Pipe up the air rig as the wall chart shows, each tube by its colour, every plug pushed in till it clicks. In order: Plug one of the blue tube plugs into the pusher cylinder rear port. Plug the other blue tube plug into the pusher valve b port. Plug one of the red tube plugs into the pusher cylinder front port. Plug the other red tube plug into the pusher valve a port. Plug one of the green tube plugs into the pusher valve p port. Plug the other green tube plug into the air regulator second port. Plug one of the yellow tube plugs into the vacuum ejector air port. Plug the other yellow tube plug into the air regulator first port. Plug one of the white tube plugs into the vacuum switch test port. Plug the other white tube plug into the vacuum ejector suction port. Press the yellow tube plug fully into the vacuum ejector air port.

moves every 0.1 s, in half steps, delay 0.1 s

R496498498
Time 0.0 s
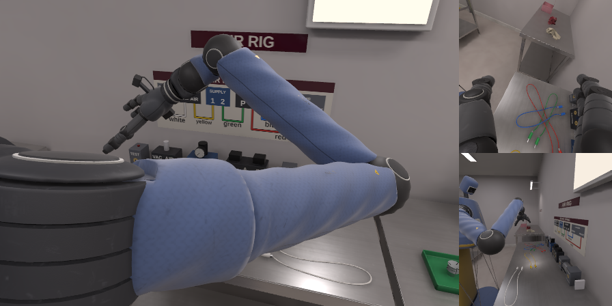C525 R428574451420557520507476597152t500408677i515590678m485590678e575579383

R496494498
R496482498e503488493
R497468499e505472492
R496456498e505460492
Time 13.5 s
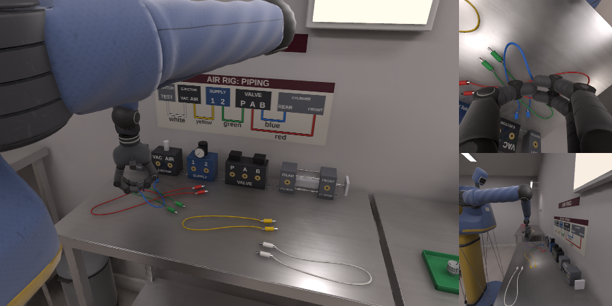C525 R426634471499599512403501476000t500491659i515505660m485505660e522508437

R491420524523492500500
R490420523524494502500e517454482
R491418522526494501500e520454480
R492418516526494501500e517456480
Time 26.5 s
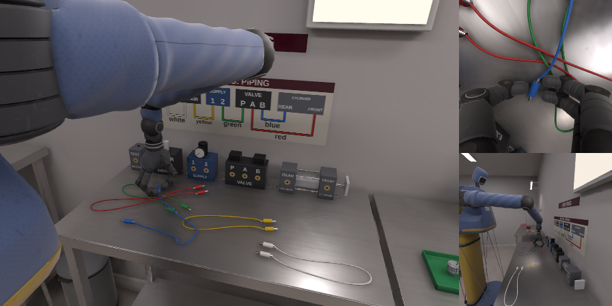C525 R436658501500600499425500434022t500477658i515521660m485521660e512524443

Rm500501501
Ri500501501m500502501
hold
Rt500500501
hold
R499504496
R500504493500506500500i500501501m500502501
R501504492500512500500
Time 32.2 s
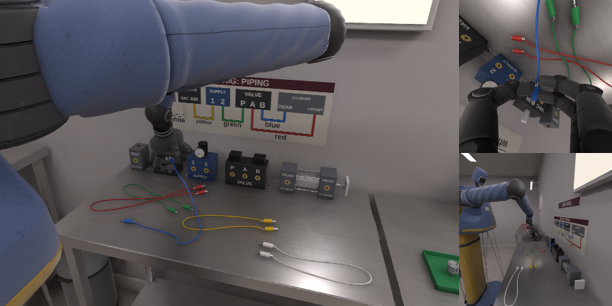C525 R455626495504587550413527460005t500486657i515513660m485515660e546510417

R596462468514520499500e565490414
R604468465506522501500e561486412
R608478464501524502500e557488413
R611486465501524502500e556498408
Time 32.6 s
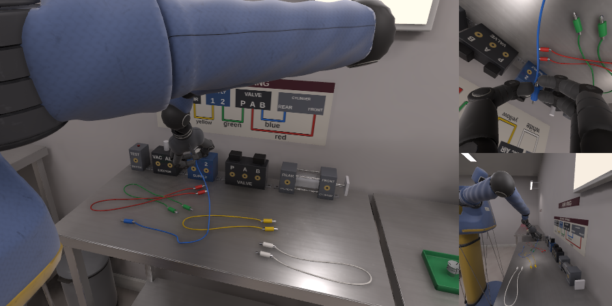C525 R476617488512579560408531477005t500486657i515513660m485515660e560508398

R609494466501524502500e549502406
R609506466500524500500e541510412
R609516469500524500500e537514415
R607526473500522503500e535516414
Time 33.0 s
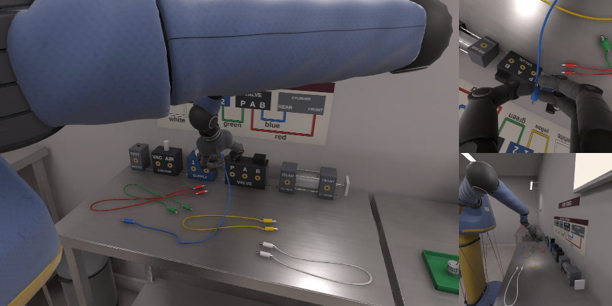C525 R501617480521579557405530494005t500486657i515513660m485515660e571508379

R603534478495522504500e527518430
R597542483488520507500e518518447
R585544494475516514500e508504477
R573542501462514523500e498494507
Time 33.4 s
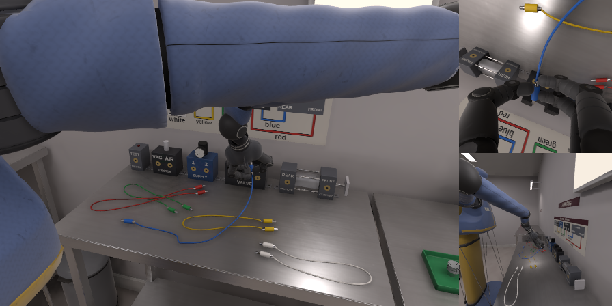C525 R525625475527583550404526508005t500486657i515513660m485515660e577511365

R563540508456512528500
R558540511454512529500
R555540517459510525500
R550540520468508521500
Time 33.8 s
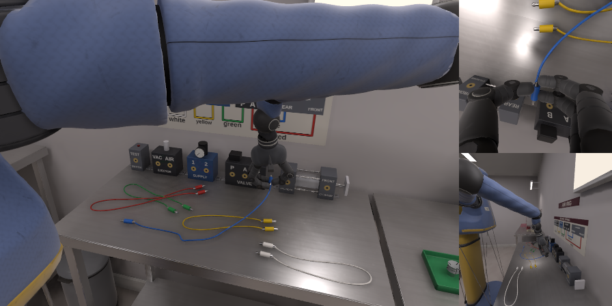C525 R540636476512597520401510512005t500486657i515513660m485515660e575510370

R544538525480506513500
R536532528489504506500
R523524528
R512512526500502500500
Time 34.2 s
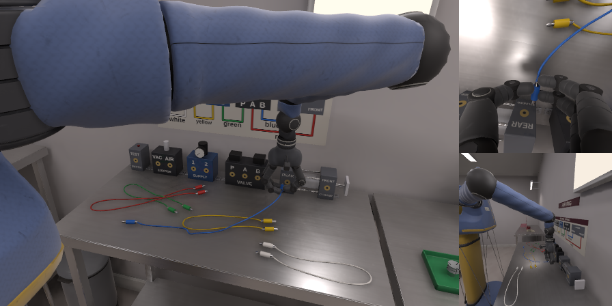C525 R551645481501600503401500516005t500486657i515513660m485515660e570514382

R507504520e488506524
R503500510e492504516
R501498504e494500512
Re497506510
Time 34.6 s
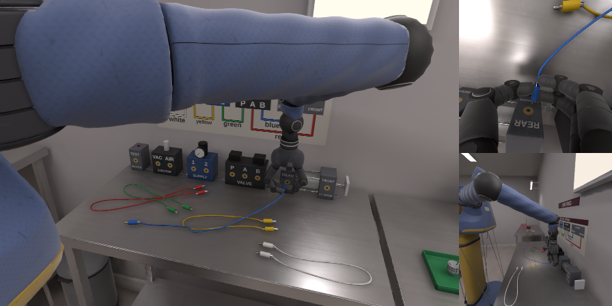C525 R553647486501600503401500517005t500486657i515513660m485515660e568515386

hold
hold
hold
hold
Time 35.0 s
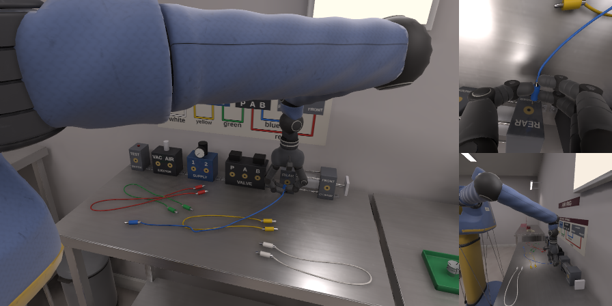C525 R553647486501600503401500517005t500486657i515513660m485515660e568515386

hold
hold
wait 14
R503496498t500510495i500491496m500490495
R509496498t500511494i500490495m500489495
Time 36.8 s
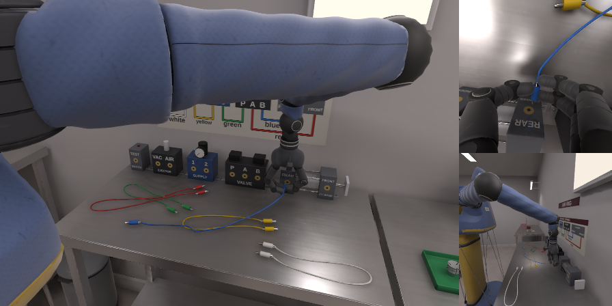C525 R553647486501600503401500517005t500486657i515513660m485515660e568515386

R510496503t500512493m500488494
R503496508i500489494
R500496510
R500496510502500499500
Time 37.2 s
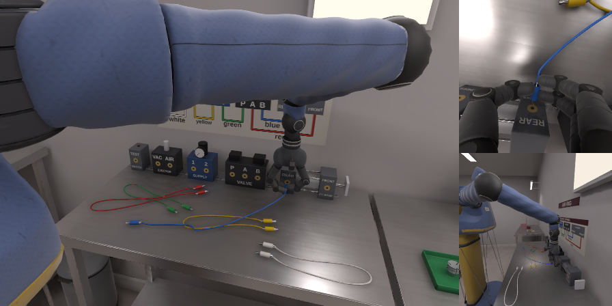C525 R555647487501600503401500517004t500487657i515513660m485515660e567515387

R500496510
R500496507
R500496507
R499498508
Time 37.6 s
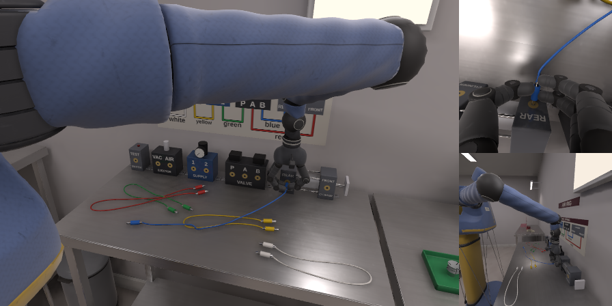C525 R556647489501600503401500517004t500487657i515513660m485515660e567515388

R499498508
R500496510
R501496512
R501496512
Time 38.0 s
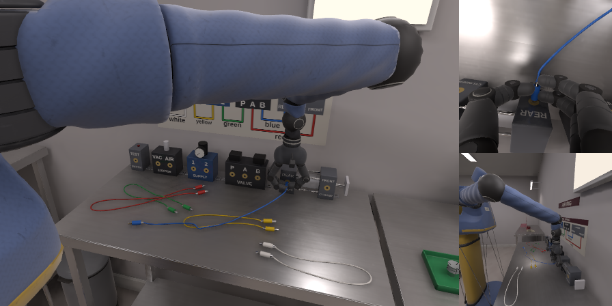C525 R556647491501600503401501517004t500487657i515513660m485515660e566516390

R501496514
R502496516
R502496519
hold
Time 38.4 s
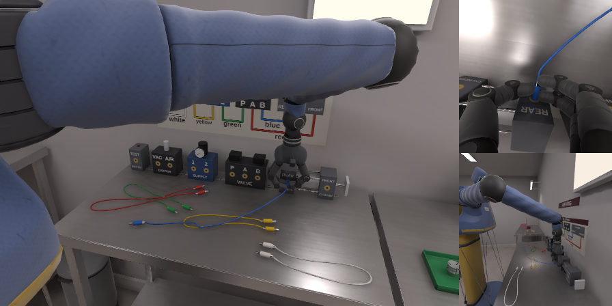C525 R557647493501600503401501516004t500487657i515513660m485515660e565516391

R499496508
R497496502
R496496498
R496496495
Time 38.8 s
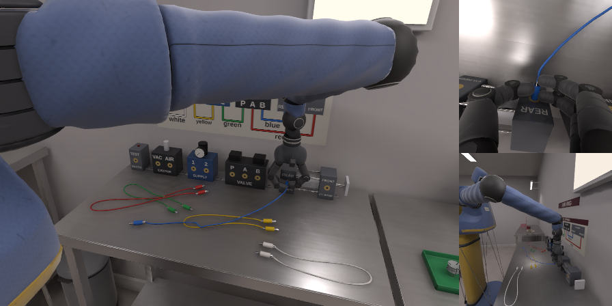C525 R557647493501600504401501516004t500487657i515513660m485515660e565516391

R496496495
hold
R495496496
hold
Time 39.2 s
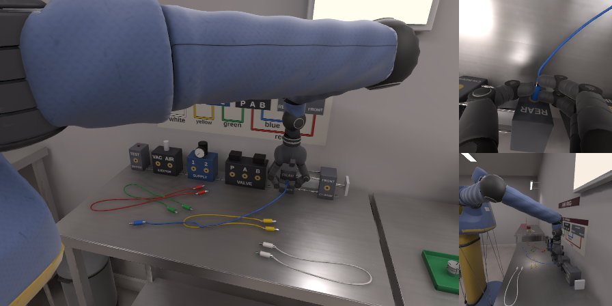C525 R557647492501600504401501517004t500487657i515513660m485515660e565516391

hold
Rt500510495i500491495m500490495
Rt500502498i500498497m500497497
Rt500493501i500506499m500504499
Rt500490502i500508500m500507500
Rt500490502i500508500m500508500
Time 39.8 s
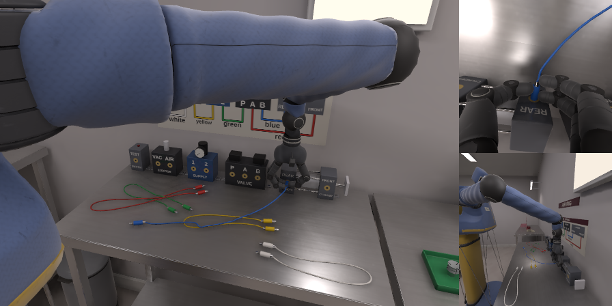C525 R556647492501600504401501517010t500484657i515516659m485516659e565516391

Rt500494501m500505501
Rt500498500i500502500m500502500
hold
R498490497t500501500
R495480494e500490503
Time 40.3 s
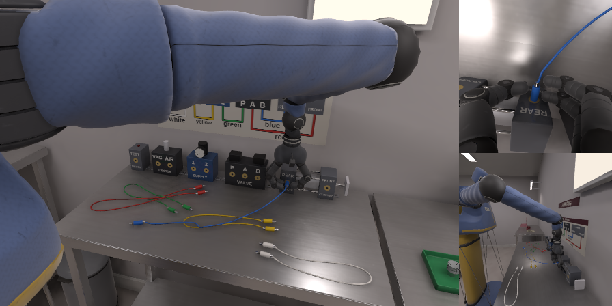C525 R556647492501600504401501517024t500476659i515522660m485522660e565516390

R487464490
R477448482
R465440476503496498500
R450440473508488494500
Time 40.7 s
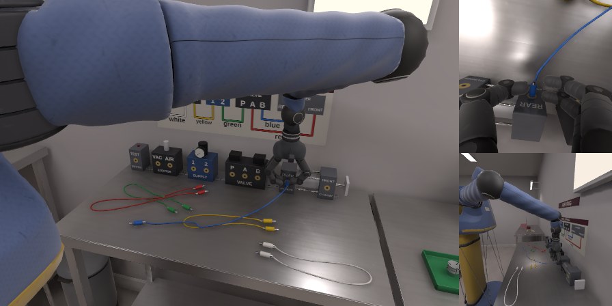C525 R554641490501600504401501517023t500477659i515522660m485522660e567512388

R442444469518482487500
R436452468529478478500
R437460469535476474500e527488435
R436468471537476470500
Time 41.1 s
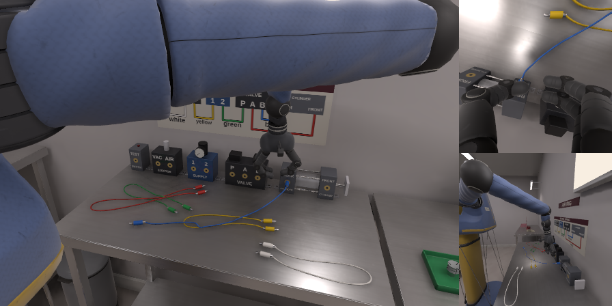C525 R543629484511598518401510505023t500477659i515522660m485522660e573507375

R434474472537474470500
R428478471533472471500
R424478469524468472500
R420480470512466476500
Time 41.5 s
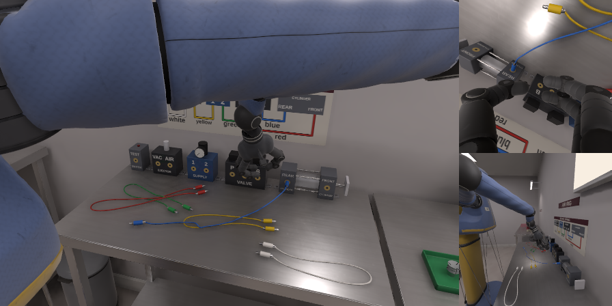C525 R529623479525585546406533491023t500477659i515522660m485522660e576507366

R416482471500464480500e495494516
R412486473491460482500e490488530
R412490473488460481500e485488541
R414494472488460481500e483490540
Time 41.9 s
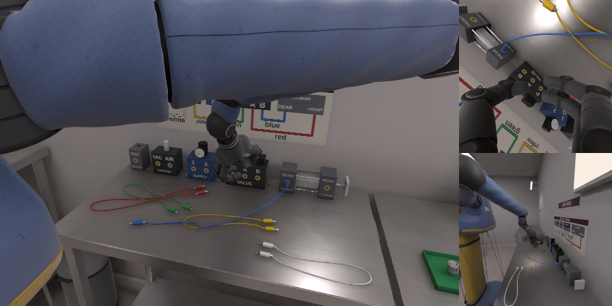C525 R511619473525579556418548468023t500477659i515522660m485522660e575506370

R415496473488458481500
R415498473490458483500
R415502473491460482500
R415506476491460482500e470498557
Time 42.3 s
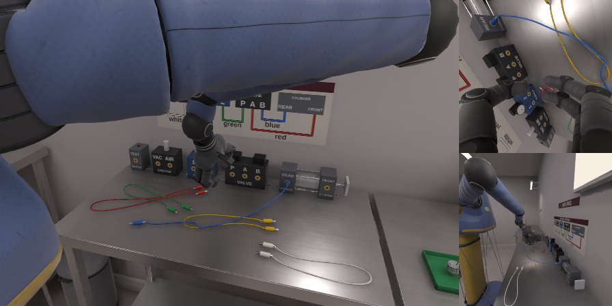C525 R493619467518581556440554441023t500477659i515522660m485522660e570504381

R415510476491458482500e471500554
R414510475493458480500e468508554
R414514475494458482500e466512555
R414520475495458484500e467520552
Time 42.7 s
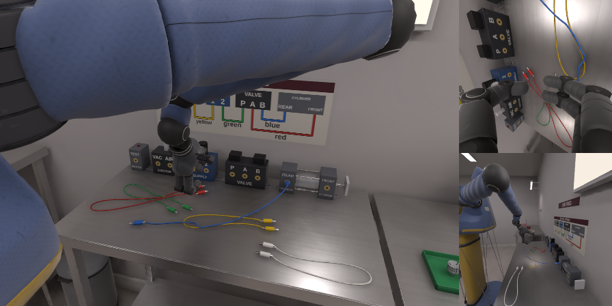C525 R475621462513582556471557423023t500477659i515522660m485522660e561504397

R418524474492460486500e467520550
R419522475486462488500
R423530477474464489500
R430532480464468492500
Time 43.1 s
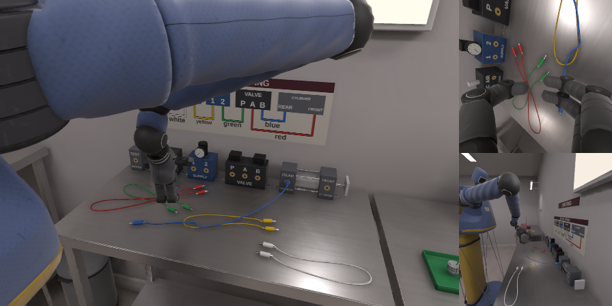C525 R457627457505584554502554416023t500477659i515522660m485522660e551506411

R436532485455472493500
R442534486452474496500e448494551
R448538487455476496500
R453540487459478495500
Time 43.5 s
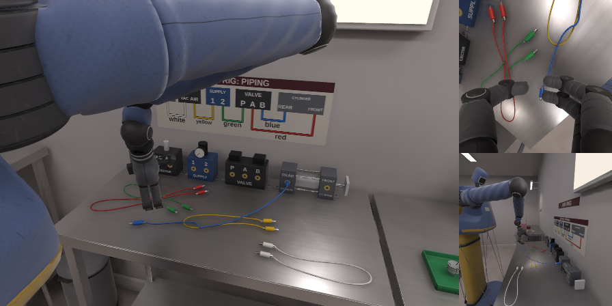C525 R443635453501596526525525407023t500477659i515522660m485522660e538505425

R460544490468482497500
R470544493479484498500
R480540493487488500500
R488532497
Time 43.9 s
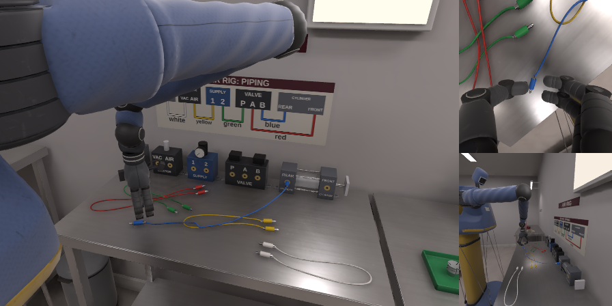C525 R434645450501600503539502408023t500477659i515522660m485522660e527510434

R493524498
R495514496500500500500
R496506498
R497502500
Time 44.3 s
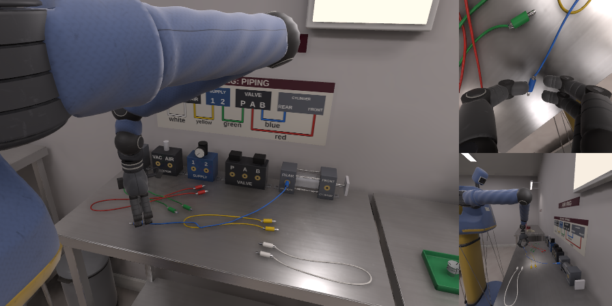C525 R433651450501600500542500409023t500477659i515522660m485522660e524515436

hold
hold
hold
hold
R498510501500504500500
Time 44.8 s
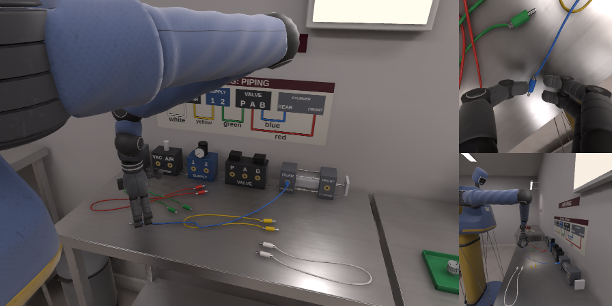C525 R433652450501600500541500409023t500477659i515522660m485522660e524516436

R498522504500506500500e502516499
R498524504e498512501
R496518501e502516499
R496512498e505516496
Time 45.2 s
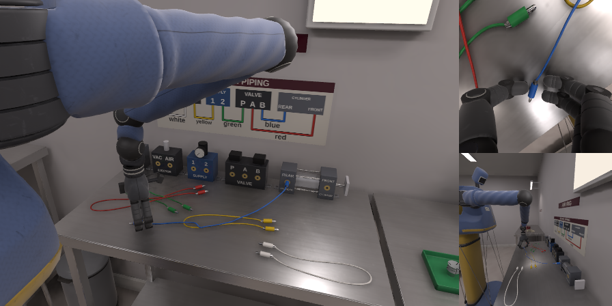C525 R433656451501600500539499408023t500477659i515522660m485522660e524518436

R499508498e503506498
R499504498e505506496
Re505506496
hold
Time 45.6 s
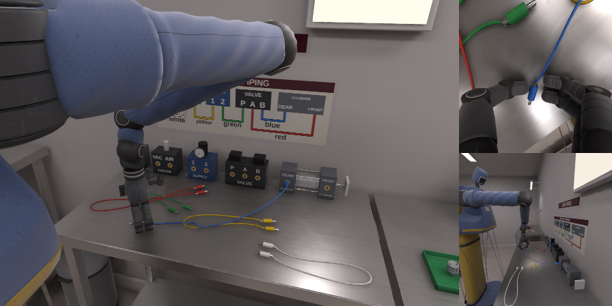C525 R433658451501600500539500408022t500477658i515522660m485522659e524520436

R497502500m500500501
hold
Rt500499501
hold
Ri500499501
Rt500503501i500496501m500496501
Rt500504501
Ri500496500m500495500
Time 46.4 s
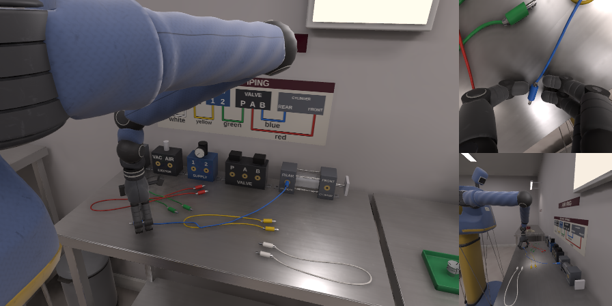C525 R433658451501600500539500408019t500478658i515520660m485520660e524520436

Rt500500499i500499500m500499500
Rt500502499i500497499m500498499
Rt500504498i500496498m500497499
hold
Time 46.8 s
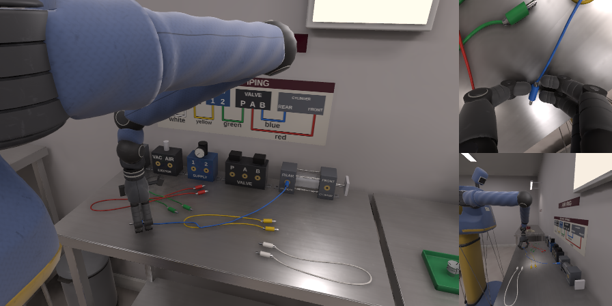C525 R433658451501600500539500408013t500481657i515517659m485517659e524520436

hold
Rt500502500i500498500m500498500
hold
Ri500498500
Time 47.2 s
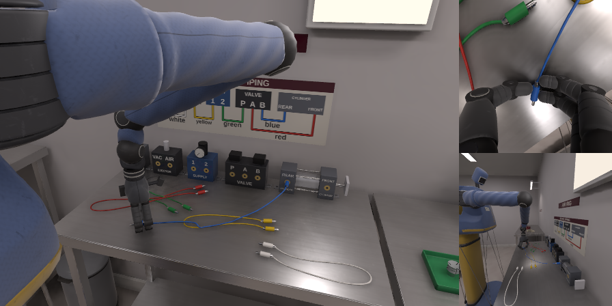C525 R433658451501600500539500408009t500484657i515515659m485515659e524520436

Rt500503499i500497499m500497499
Rt500505498i500495499m500496499
Rm500495499
Rt500505498i500495498
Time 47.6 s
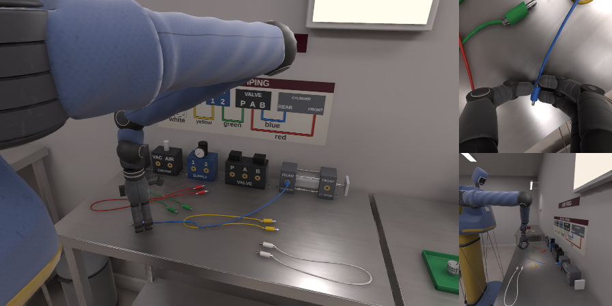C525 R433658451501600500539500408007t500485657i515514659m485515659e523520436

hold
R497498500t500505498i500495498m500495498
R497494500
R497488500
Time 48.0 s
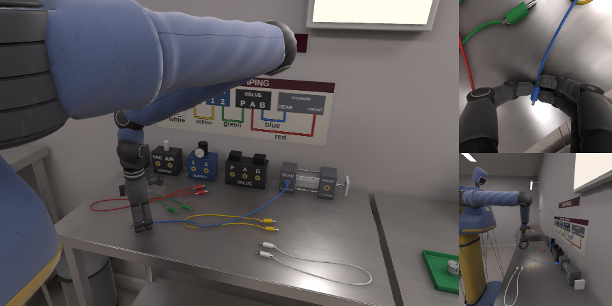C525 R433658451501600500539500408006t500485657i515514659m485515659e524520436

R498482497t500505498m500494498
R498480497i500495498
R499480498t500506498
R497486500
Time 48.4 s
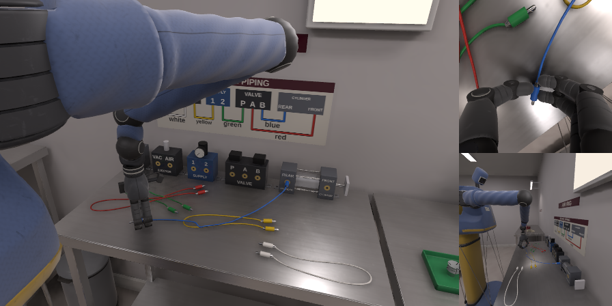C525 R433655451501600500539500408005t500485658i515513659m485514659e524518436

Rt500506497i500495498
Rt500506497m500494498
hold
Rm500493497
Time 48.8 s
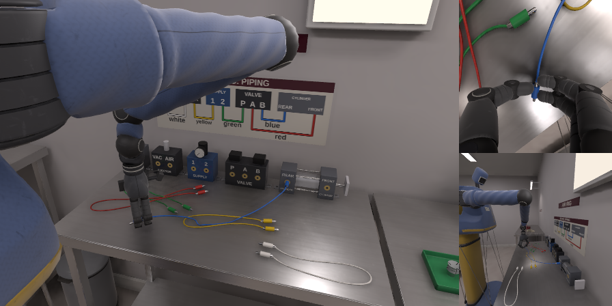C525 R433654451501600500539500408005t500486658i515512660m485514660e524517436

R498498497t500507497
hold
hold
hold
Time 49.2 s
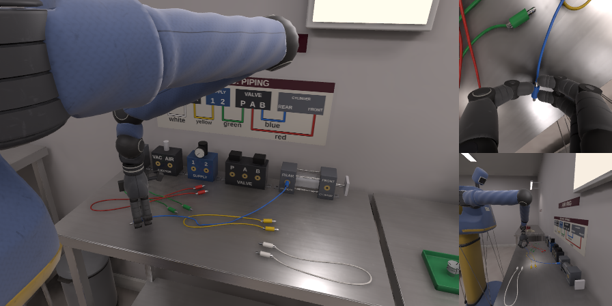C525 R433654451501600500539500408005t500486659i515512660m485514661e524517436

R497500500
R497508500
R499516498
R498516497
R496510498
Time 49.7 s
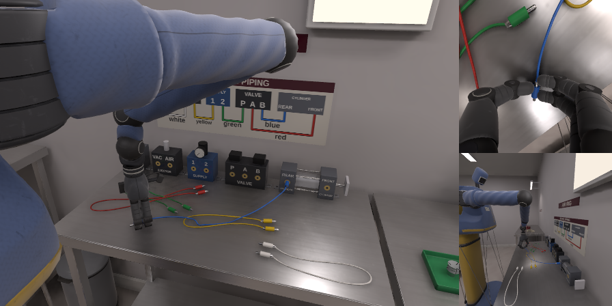C525 R433656451501600500539500408004t500486659i515512660m485514660e524518436

R497506500
hold
hold
hold
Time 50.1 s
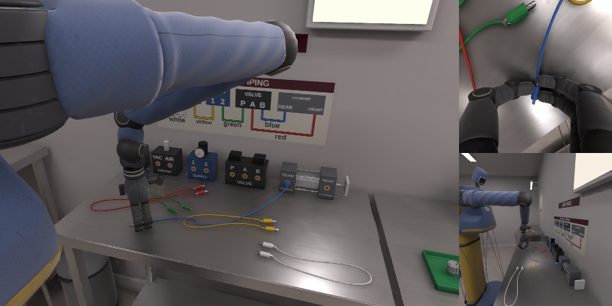C525 R433657451501600500539500408004t500486658i515512660m485514659e524519436

Ri500495498
Rt500502498i500499499m500497499
Rt500495500i500506500m500504500
Rt500491501i500510500m500507501
Rt500490502i500510500m500508501
Rt500493501i500506500
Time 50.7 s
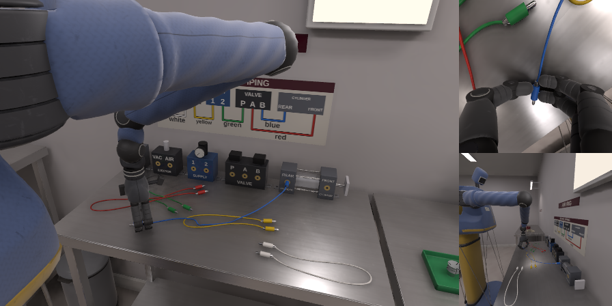C525 R433658451501600500539500408011t500482658i515516660m485517659e524520436

Ri500502500
hold
hold
hold
R497488500
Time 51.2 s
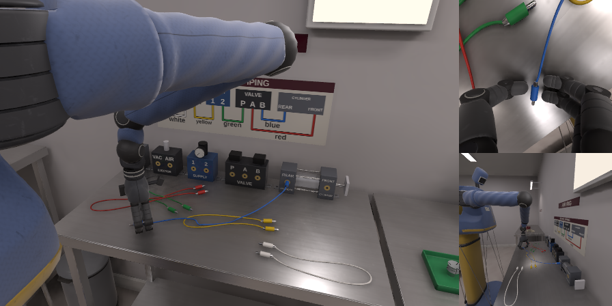C525 R433658451501600500539500408023t500476659i515522660m485522660e524520436

R496478498
R495468496503500500500t500501500
R492462496506500501500e509472496
R484462495
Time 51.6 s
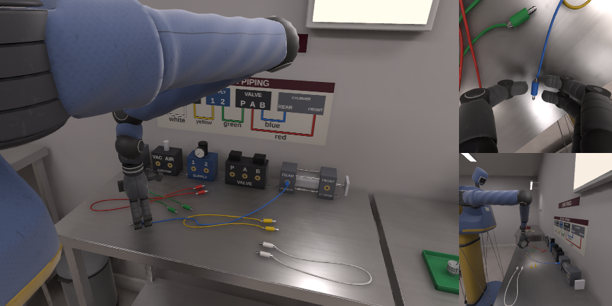C525 R432653451501600502539501408023t500476659i515522660m485522660e524517436

R475470494497500500500
R478490497
R487510500496500498500
R494516499
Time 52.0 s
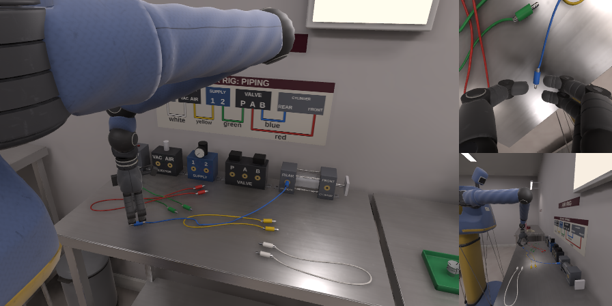C525 R428649450501600501539501408023t500477659i515522660m485522660e522513438

R498508497
hold
R499498498
R497498500
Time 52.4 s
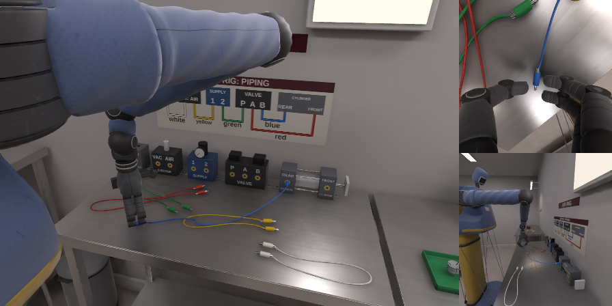C525 R428651450501600500539500408023t500477659i515522660m485522660e521515438

hold
hold
hold
R494506495500492500500
R491512492500484500500
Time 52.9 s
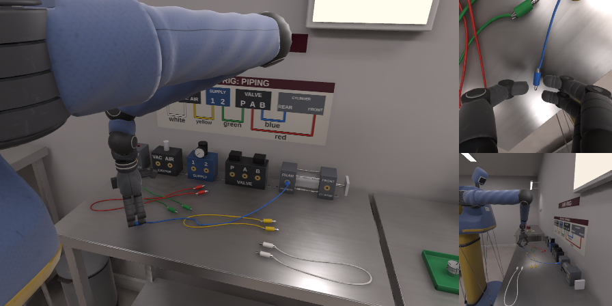C525 R428651450501600500539500408023t500477659i515522660m485522660e521515438

R488516491500480500500
R488516491500482500500
R490516493500490500500
R495514496
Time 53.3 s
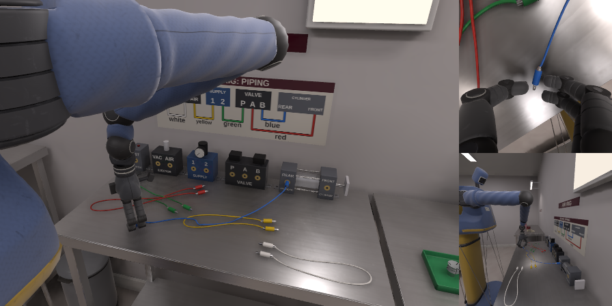C525 R427655448501600500551499414023t500477659i515522660m485522660e519518440

R503510500
R510506503
R514502505
R516498505
